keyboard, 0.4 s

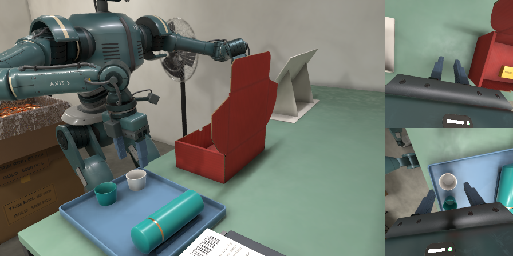R -159 309 622, 6 100 8, 79 0 -61, 70. L 210 283 987, 27 94 -22, -63 0 -78, 26. Base. Camera 401, -1 35 94, 100 3 0

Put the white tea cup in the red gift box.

R> d3 f45 w6 e1
